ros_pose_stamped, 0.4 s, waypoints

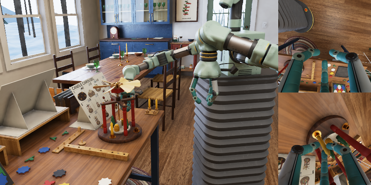R 602 -159 112, 15 47 -87, 24 84 49, 18, tips 0 -23 147, 12 7 148, -12 7 148. L 326 443 359, 1 0 -100, -27 96 -1, 30, tips 0 23 147, 20 -11 146, -20 -11 147. Base. Camera 646 1294 672, -8 -95 -30, -99 10 -3
right_pose: {position: {x: 0.6016, y: -0.1591, z: 0.1124}, orientation: {x: 0.135, y: 0.958, z: 0.251, w: 0.042}}
right_gripper: {position: 0.0183}
right_thumb: {thumb_x: 0.0000, thumb_y: -0.0233, thumb_z: 0.1467}
right_index: {index_x: 0.0124, index_y: 0.0066, index_z: 0.1475}
right_middle: {middle_x: -0.0125, middle_y: 0.0065, middle_z: 0.1476}
left_pose: {position: {x: 0.3259, y: 0.4434, z: 0.3594}, orientation: {x: -0.136, y: 0.991, z: -0.003, w: 0.004}}
left_gripper: {position: 0.0303}
left_thumb: {thumb_x: 0.0000, thumb_y: 0.0231, thumb_z: 0.1465}
left_index: {index_x: 0.0203, index_y: -0.0110, index_z: 0.1463}
left_middle: {middle_x: -0.0203, middle_y: -0.0113, middle_z: 0.1467}
base: {forward: 0.0000, left: 0.0000, turn_left: 0.000}

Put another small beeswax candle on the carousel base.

right_pose: {position: {x: 0.6010, y: -0.1597, z: 0.1023}, orientation: {x: 0.135, y: 0.958, z: 0.250, w: 0.042}}
right_gripper: {position: 0.0031}
right_thumb: {thumb_x: 0.0000, thumb_y: -0.0235, thumb_z: 0.1465}
right_index: {index_x: 0.0026, index_y: 0.0059, index_z: 0.1436}
right_middle: {middle_x: -0.0028, middle_y: 0.0049, middle_z: 0.1437}
left_pose: {position: {x: 0.3260, y: 0.4435, z: 0.3593}, orientation: {x: -0.136, y: 0.991, z: -0.002, w: 0.004}}
left_gripper: {position: 0.0305}
left_thumb: {thumb_x: 0.0000, thumb_y: 0.0239, thumb_z: 0.1465}
left_index: {index_x: 0.0209, index_y: -0.0116, index_z: 0.1471}
left_middle: {middle_x: -0.0203, middle_y: -0.0114, middle_z: 0.1466}
base: {forward: 0.0000, left: -0.0001, turn_left: 0.000}
